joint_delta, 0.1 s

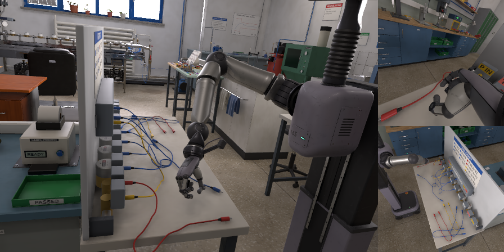R joints 114 32 37 112 -1 1 -37, 445 26 921, -27 43 -86, 85 53 0, 13, tips 14 22 90, 14 57 92, 5 37 62, -8 34 55. Torso joints 817. Base. Camera 677 632 1352, -28 -90 -32, -96 26 10

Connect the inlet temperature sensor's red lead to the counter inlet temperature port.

R465494530465458403459501t500499500i500501500m500500500r500500500 B500500500
